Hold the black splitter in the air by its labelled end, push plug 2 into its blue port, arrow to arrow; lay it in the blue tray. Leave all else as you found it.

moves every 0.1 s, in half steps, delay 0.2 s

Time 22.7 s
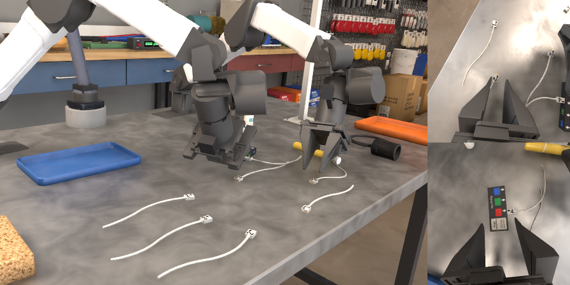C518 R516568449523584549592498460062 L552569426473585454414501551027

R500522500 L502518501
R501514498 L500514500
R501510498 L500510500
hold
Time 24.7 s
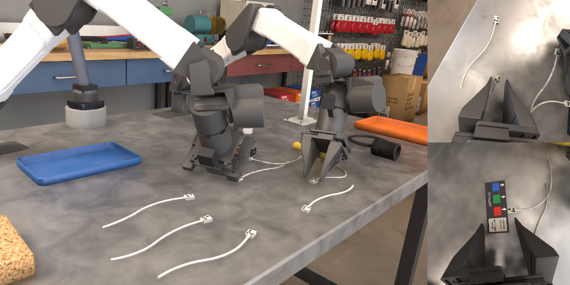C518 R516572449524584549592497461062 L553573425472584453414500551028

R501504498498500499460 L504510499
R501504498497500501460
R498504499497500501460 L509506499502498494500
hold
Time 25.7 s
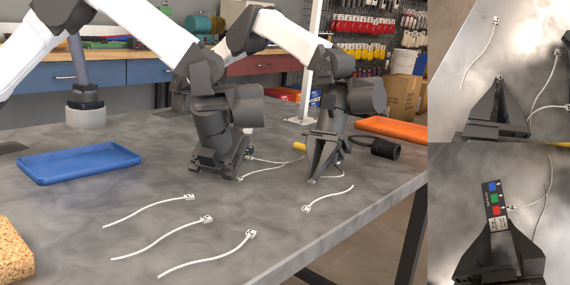C518 R516572449524584549592496461039 L553573425472584454414500551010

R495458496497494497500 L480418533501514490500
R489446494492488491500 L470400545501520485500
R482440492489482488500 L465396553501524484500
R472438488489478488500 L455404556503526484500
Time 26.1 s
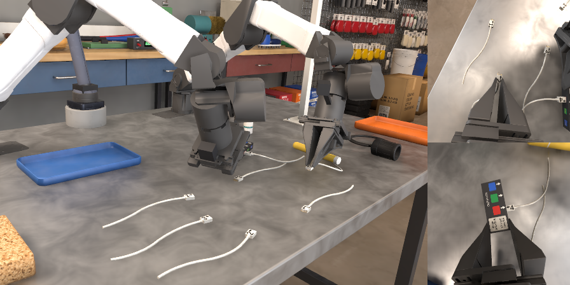C518 R515567449523584548593495463039 L550562429474586456417504556010

R465440486490478486500 L443410556503526484500
R459444484488476485500 L430418561501526484500
R455450484488476485500 L417432562501528484500
R451456483488476485500 L406450565503528484500
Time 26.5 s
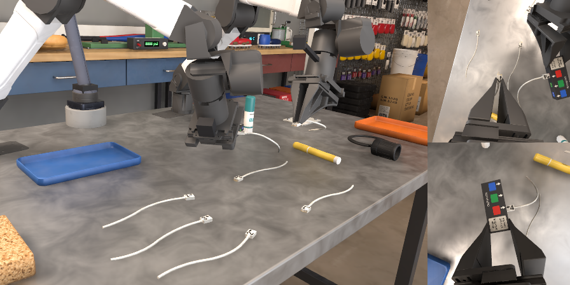C518 R510557446524586545596486476039 L542544439477589460428513568010

R447460482490478486500 L399462565505530485500
R443464480490478486500 L392474562504530482500
R442468478488478485500 L387484556505532480500
R440474477488476485500 L386492548503534480500
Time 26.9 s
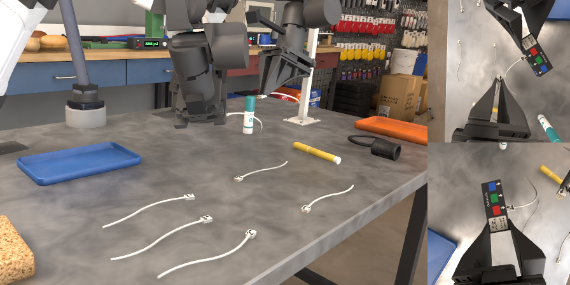C518 R502550443525587543597477490039 L527535448480591463442519579010

R439476479487476487500 L386502537501534477500
R439480481489478488500 L387514520501534477500
R439484479489478488500 L394526506501534479500
R445488481491480489500 L420532494500526483500
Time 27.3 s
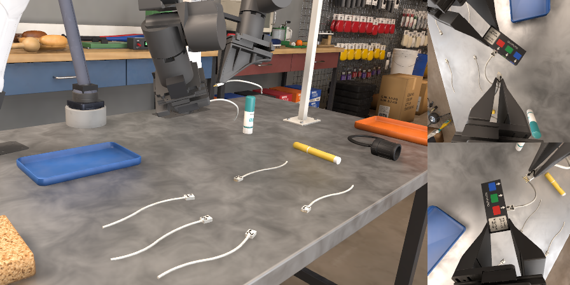C518 R490544439527588540594467509039 L503533458485594469466525591010

R453490484493484489500 L448532486500518487500
R466492488494488492500 L474522485499510491500
R477494492496492494500 L487516487
R489496496 L496510492501502498500
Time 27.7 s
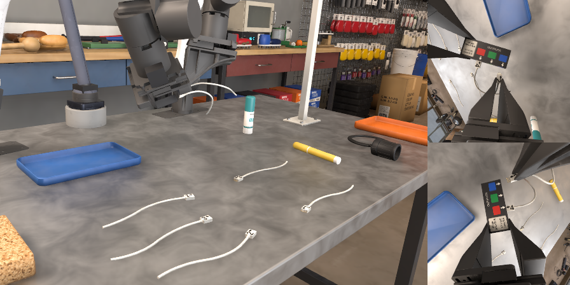C518 R480542435529588538590462522039 L489539457489595471484527595010

L499506496
hold
hold
hold
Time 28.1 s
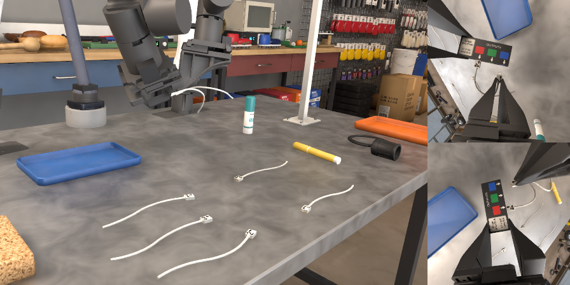C518 R478542434529588537588460524039 L488541455490595471486527595010

hold
L495504496508500503500
L489506496513500506500
L488504498511500506500
L490502499
L494502498
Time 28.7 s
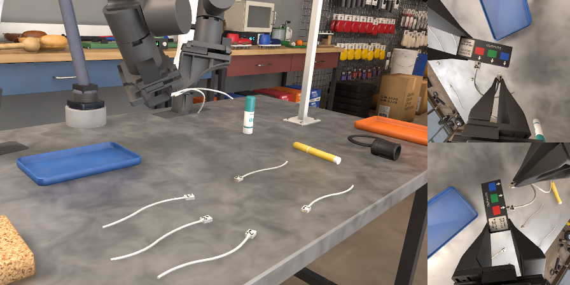C518 R478542434529588537588460524039 L487541455488596476485522596010

hold
hold
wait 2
L494502500
L490502499
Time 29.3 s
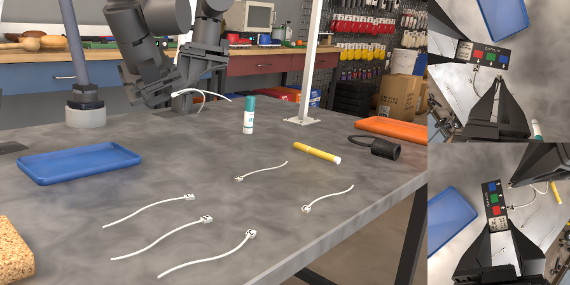C518 R478542434529588537588460524039 L486541455487596477485521597010

L490502499
L492502497
R497498501 L492502497
R499496502 L492502497
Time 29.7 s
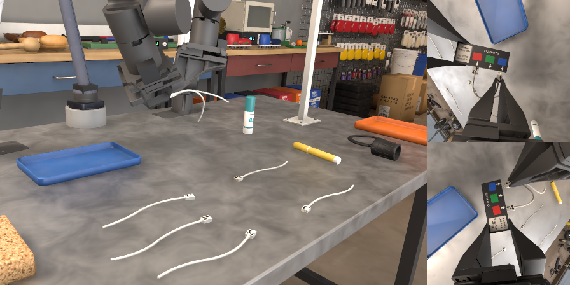C518 R478542434529588537589461525039 L484542455487596477485521597010

R511488504504502493500 L485502499501502504500
R523480506507504486500 L479502499501502509500
R525480507509506486500 L479502499
R525480507509506486500
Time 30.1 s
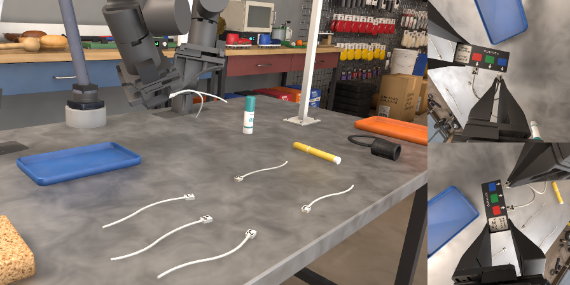C518 R478542434529588537588461525039 L483542455487597478485520597010

hold
L483500500
hold
hold
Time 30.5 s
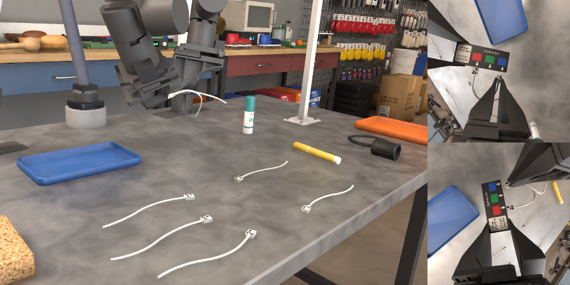C518 R477542434529588536588460525039 L483542455487597478485520597010

hold
R537474510513508481500 L474500502501504511500
R547466512515510475500 L466500501502506513500
R555458513517510470500 L459500503501506515500
R565450514521512465500 L453500503502508518500
R573440515524514460500 L448500503502508520500
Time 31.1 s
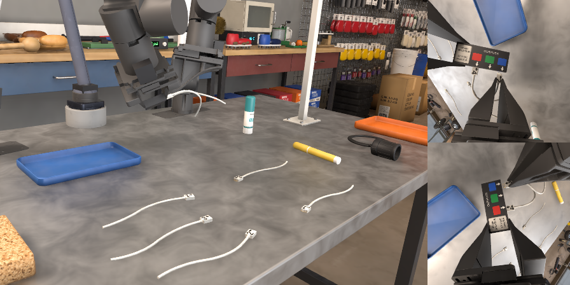C518 R477542434530588536588460525039 L482542455486597478486520597010

R583432516528516457500 L444498504503508522500
hold
L449496508
R588432520
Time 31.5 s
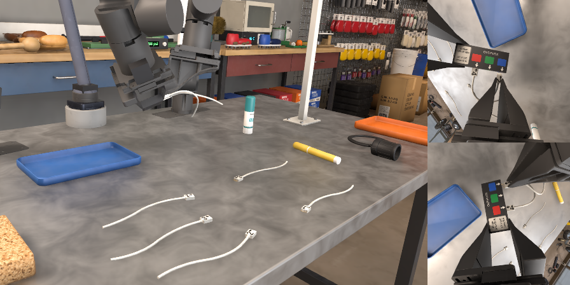C518 R476542434531588536588459525039 L480543454487597478487520597010

R588430520
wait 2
R578442518527514465500 L461494508503506522500
R569454515522512472500 L475492506502504518500
R556464515520508479500 L485492506502502513500
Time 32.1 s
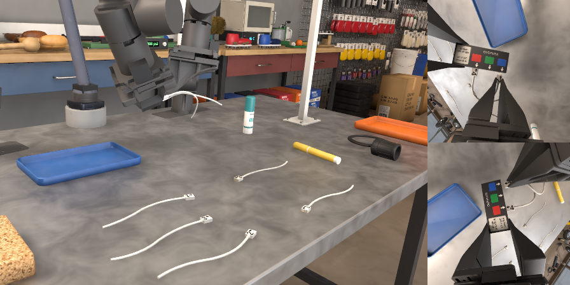C518 R476542433531588535588459526039 L480543454488597478487520597010

R542476512515506488500 L491492508501502509500
R525486513512504496500 L499494508502500505500
R513494511508502501500 L508494509501500503500
R510494508506502500500 L506494508499500504500
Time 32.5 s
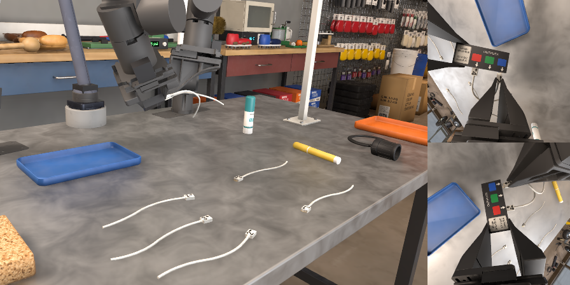C518 R477542433529589535588461527039 L482543454489597477485521597010

L500496506496500505500
R508494509 L492500504496500505500
R508494509508504496500 L489500501
R516488508510504491500 L484500499500502506500
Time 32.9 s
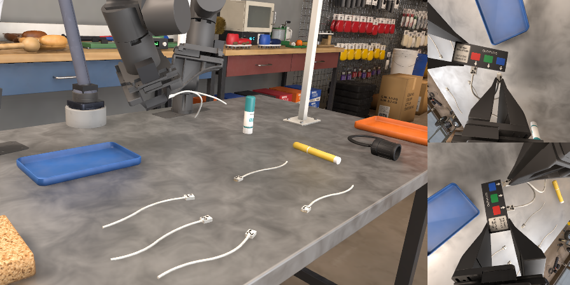C518 R477542434528589536588461527039 L484542455488596476484522596010

R525480508511506487500 L480498497499502508500
R526478509510506484500 L480498497499502510500
hold
R526480509511506487500
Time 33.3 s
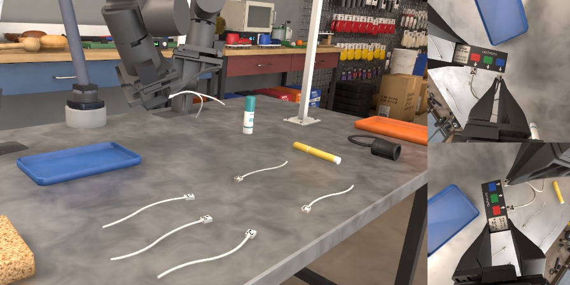C518 R477542434529589536588461526039 L482543455487596476484522596010

hold
hold
R518486510508502494500 L499494497498500506500
R508492507504500499500 L513492498499500502500
R506494506504500501500 L513492500502502505500
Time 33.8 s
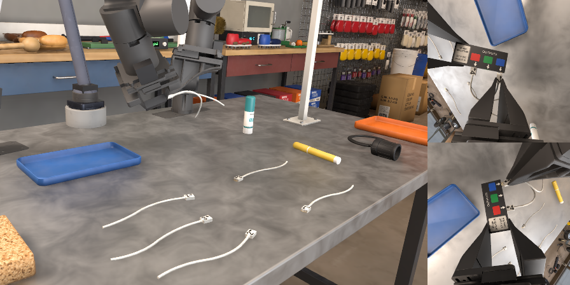C518 R477542434529589536588460526039 L482543455487596476484522596010

R502496505 L504494501506506508500
hold
hold
hold
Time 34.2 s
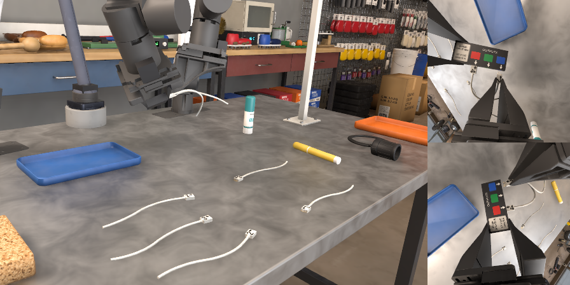C518 R478542434529589536588461526039 L485542455484596478485519597010

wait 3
L498500495497502501500
L497500490
L497500490496502499500
hold
hold
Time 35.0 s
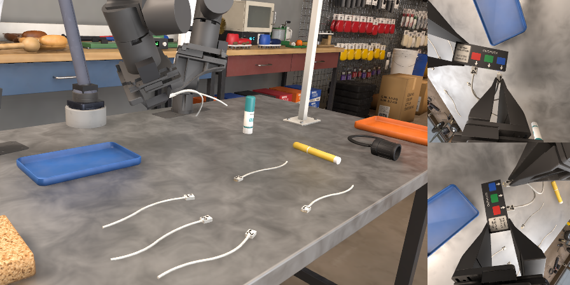C518 R478542434529589536588461526039 L484542454484596478486520597010

L501500498
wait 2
R502498505504504499500
R502496505506506502500
R505496504504506501500
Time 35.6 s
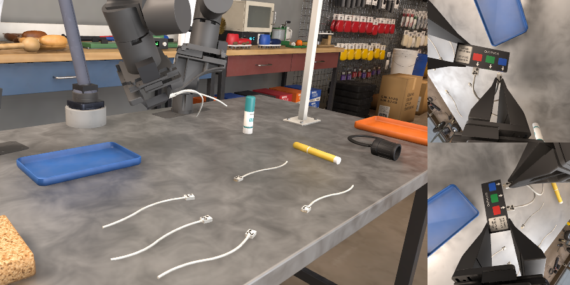C518 R478542434529589537588461525039 L484542454484596477486521597010

R505496504504506501500 L501502498
hold
hold
hold
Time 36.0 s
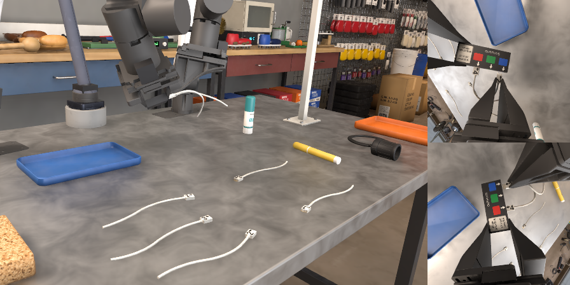C518 R478542434528589536590462523039 L484542454485596477486521597010

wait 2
L498500499499502502500
L498500499500504500500
L498498499500506500500
hold
L498498499498504499500
hold
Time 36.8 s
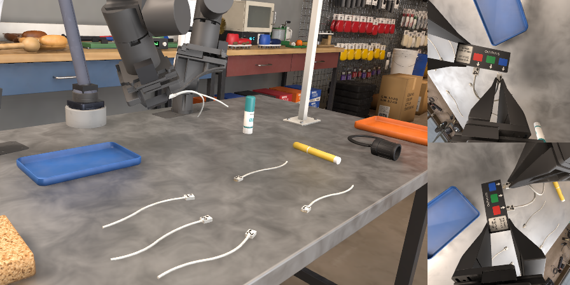C518 R478542434528589536590462523039 L484542454485596477488521597010

L498500499
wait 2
R501498503503498497500
R497500501501494498500
R497500503499494497500
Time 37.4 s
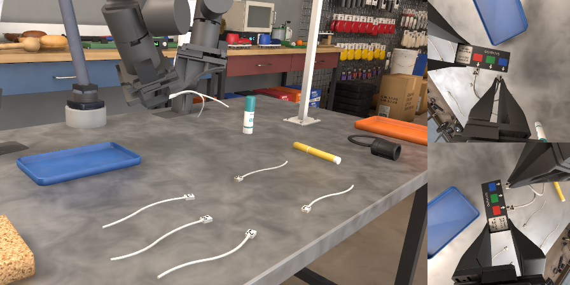C518 R478542434528589536590463523039 L484542454485596477489521597010

hold
hold
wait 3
L495500502497498501500
L492502504497494503500
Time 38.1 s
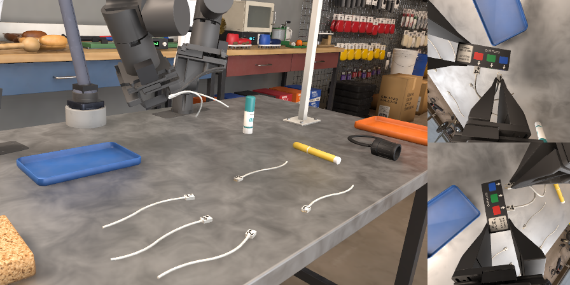C518 R477542434528589536589462525039 L484542454485596477489521597010

L493500502
L494500500497496501500
hold
L496498499
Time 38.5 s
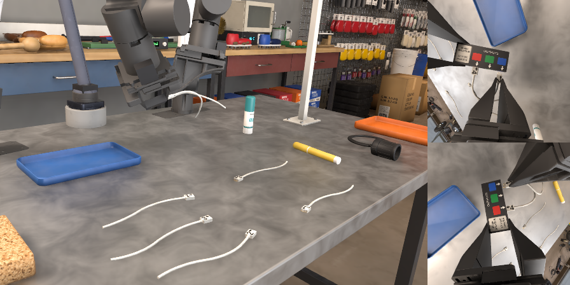C518 R477542434528589536589462525039 L483542454484596476486522597010

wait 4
L497498497
L497496497
hold
L497496497
L497498497
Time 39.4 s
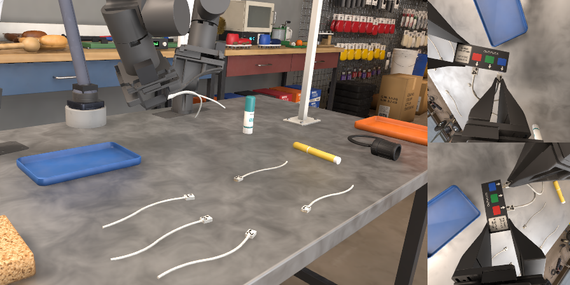C518 R477542434527589536589462526039 L483542454485596475486523596010

hold
hold
hold
hold
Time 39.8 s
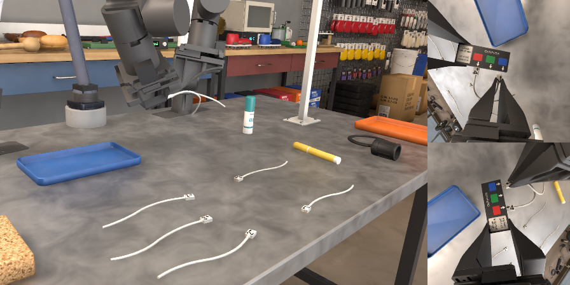C518 R477542434527589536589462526039 L483542454485596475486523596010

hold
hold
L496500499
hold
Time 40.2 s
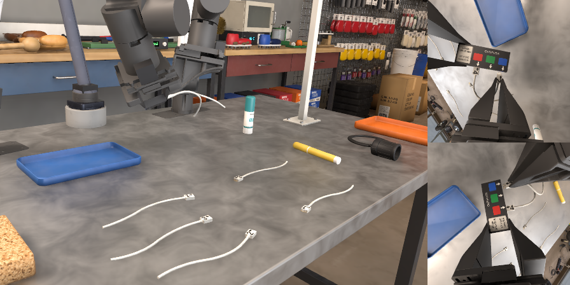C518 R477542434527589536589462526039 L483542454485596475486523596010

L492502497
L491502497
hold
L492500497
L494500498
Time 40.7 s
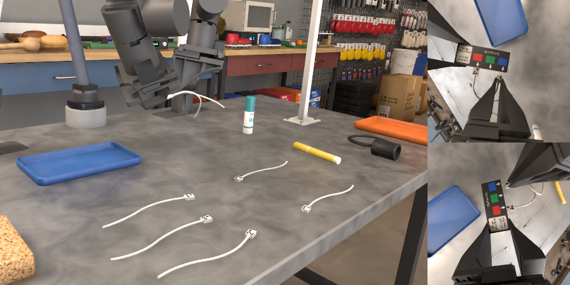C518 R477542434527589536589463526039 L483543454485596475486523596010

hold
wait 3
L494500500
hold
hold
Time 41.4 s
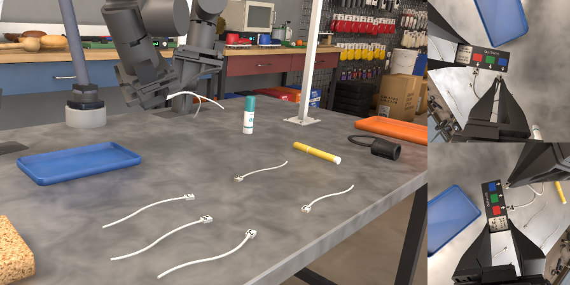C518 R476543434527589536589463526039 L482543454485596475486523596010

R506494502503500497500
hold
hold
hold
hold
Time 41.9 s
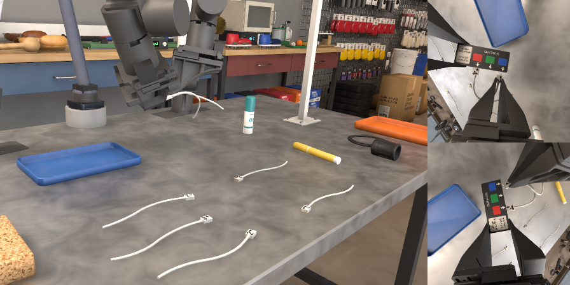C518 R476543434527590536589463527039 L482543454485596475486523596010

hold
R519486507508504490500 L482500504500502506500
R531476509510508482500 L471500505501502511500
R545466511515510474500 L460500505501504515500
R559454514518512466500 L451498506500504519500
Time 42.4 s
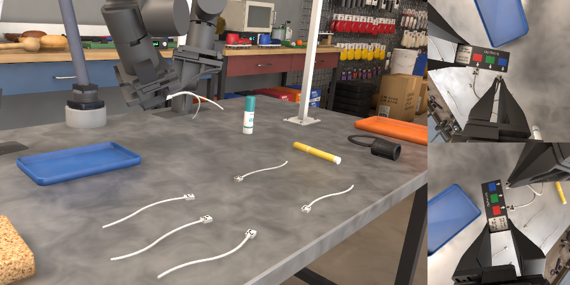C518 R476543434527589536589463527039 L482543454485596475486523596010

R570444518524514462500 L444496508500506523500
R581434517528516457500 L439494506499508527500
R586432519528516455500 L440494507
hold
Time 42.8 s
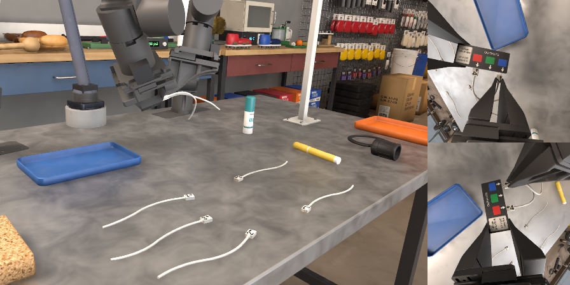C518 R475543434529589535588461526039 L480544454484595474484524596010

L446492509504510527500
hold
hold
L448490510506508525500
L446490509508508526500
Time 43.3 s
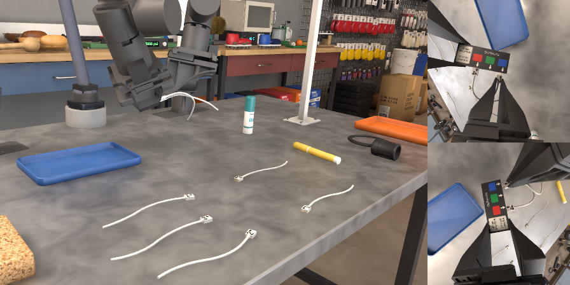C518 R475543433529589535588461527039 L479544454484595473484524596010

R592430521530516455500 L447490507511506525500
L447490507510504527500
hold
R592430521 L447492507505506527500
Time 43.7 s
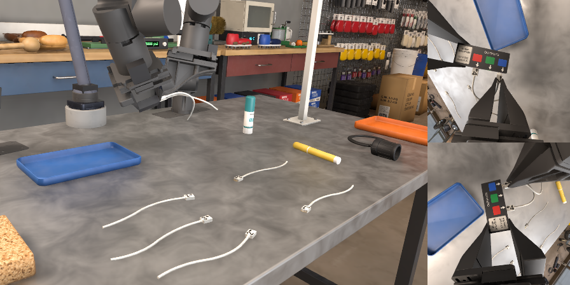C518 R475543433530589535588460527039 L479544454486596476484522596010

hold
hold
L446488509501508528500
L446486511497508527500
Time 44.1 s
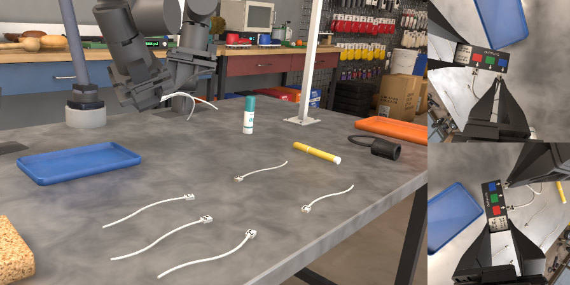C518 R475543433530589534588460527039 L479544454486596477483520596010

L444484510495508526500
L444484510493510527500
L444484510493512527500
L444486510493514527500
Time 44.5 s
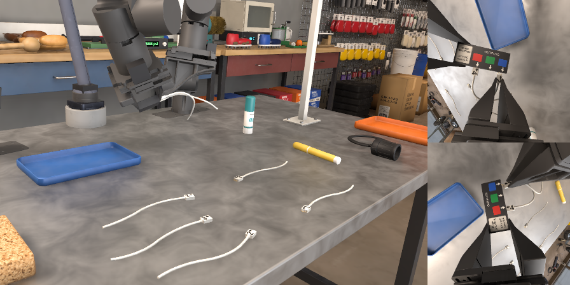C518 R475542433530589535588460527039 L479544454488596474483524596010

hold
hold
hold
hold
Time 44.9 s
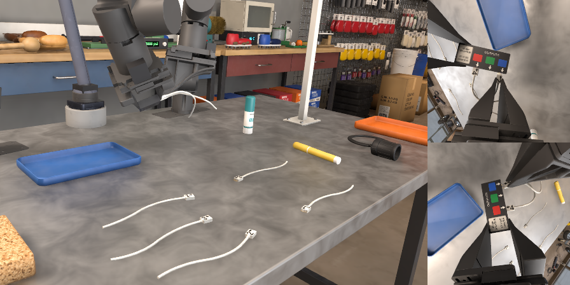C518 R475542434530589535587459527039 L479544454488595471484527595010

L444486510
L444486510498514529500
R588432520 L444486510498514531500
R588432520529516459500 L444486510496516535500
R589432518529516459500 L441486511496516535500
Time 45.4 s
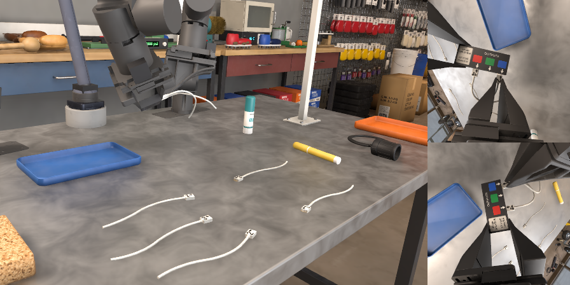C518 R476542434531588536587459527039 L479544454488595470484528595010

hold
R586432519529516459500 L441488511499514527500
L441488511503512522500
L441490511504512518500
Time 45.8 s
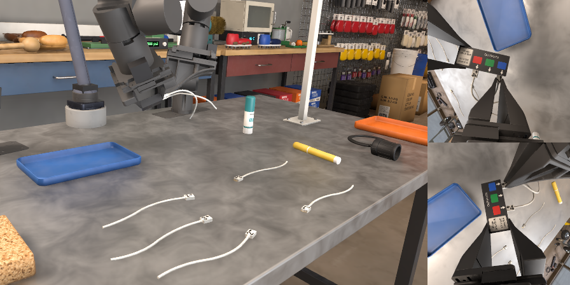C518 R476542434532588536587458526039 L479544454486594468484530594010

hold
L441488511504512531500
L441488511504512537500
hold
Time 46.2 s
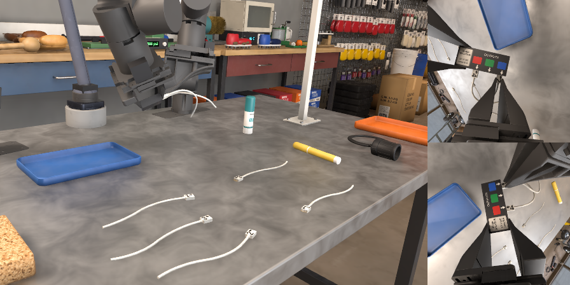C518 R476542434532588535587458526039 L479544454491595469486530594010

hold
hold
R576444518526514467500 L451488508503512528500
R566454516522512474500 L461490508502510524500
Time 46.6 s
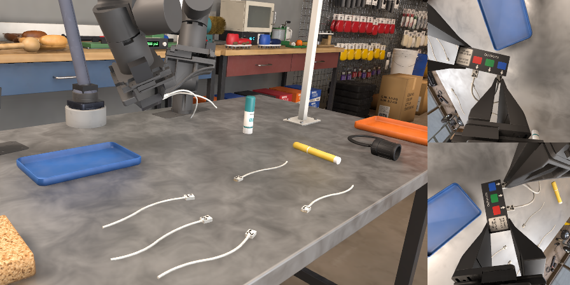C518 R476542434532588535587458526039 L479544454489594469485529594010

R556466515519510481500 L472492507503510522500
R542478514515508488500 L480492508502508518500
R530486512512506496500 L489494507502506513500
R516494510508504503500 L496494505501504509500
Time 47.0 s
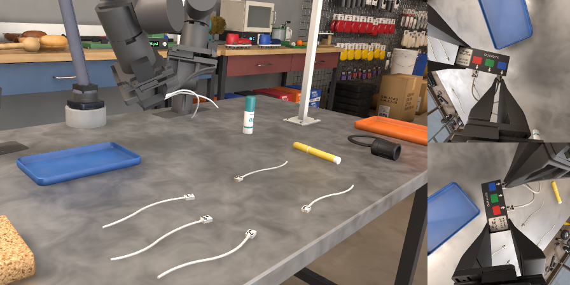C518 R477542433531588535587459527039 L480544453489595469485529595010

R502500507504502508500 L505496504502502505500
R490506503501500511500 L510496501500500500500
R487506502499498510500 L507498498
R489506501
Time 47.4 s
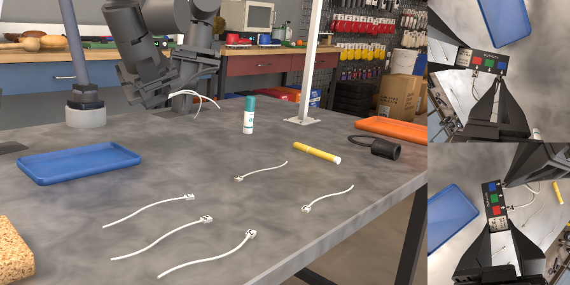C518 R477542434527589536588462527039 L482543454488595470484528595010

R496502501499500502500 L498498499499502502500
R499498502503502499500 L492498499
R499498502503502499500 L492498499499502502500
hold
